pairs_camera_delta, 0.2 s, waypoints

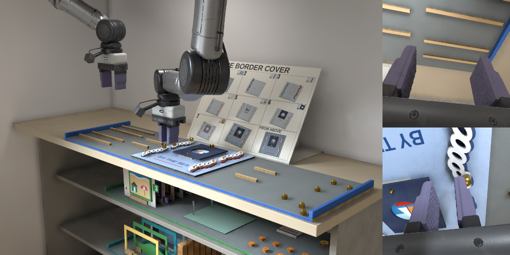R -67 32 1449, 0 97 23, -70 -16 69, 22. L -257 -142 1582, 1 97 23, -70 -16 69, 67. Base. Camera 415, 0 -97 -22

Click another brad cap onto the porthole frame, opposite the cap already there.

R: position x=+37 y=+8 z=-49 rotation rx=-0.1 ry=-0.1 rz=+0.0 | L: position x=+0 y=+0 z=-1 | base forward=+0 left=+0 turn_left=+0.0
